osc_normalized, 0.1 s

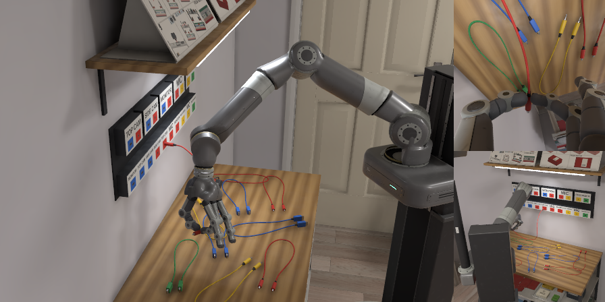R 716 -90 924, 15 23 -96, -57 82 11, 4, tips 0 -15 157, 30 96 176, 0 12 159, -30 94 176. Base. Camera 1164 1232 1852, -34 -84 -42, -93 37 1

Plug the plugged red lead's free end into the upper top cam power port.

[0.022, -0.012, 0.157, 0.121, -0.034, -0.159, 1.00, 0.000, 0.017, -0.008, 0.000, -0.007, -0.002, 0.000, -0.019, -0.009, 0.000, 0.000, 0.000, 0.000, 0.000, 0.000]
